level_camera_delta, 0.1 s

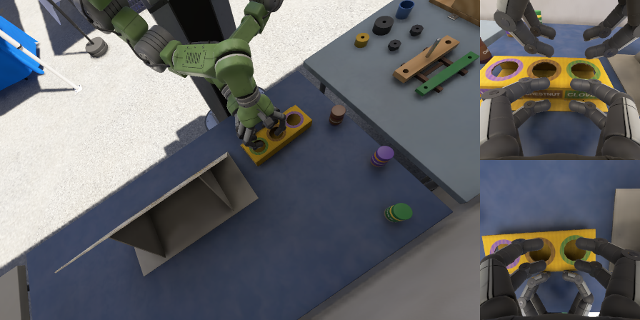R -58 580 303, 15 96 -23, -84 0 -54, 42, tips 18 -29 131, 18 29 130, -18 29 131, -18 -29 131. L -78 623 353, 52 40 -75, -82 0 -57, 26, tips 18 21 131, 18 -21 131, -18 -21 131, -18 22 131. Base. Camera 655, -22 90 37, 97 23 0

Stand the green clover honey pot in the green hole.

R481473500496504498501t500499500i500501500m500500500r500500500 L503490520500500501501t500501500i500500500m500500500r500500500 B500500500
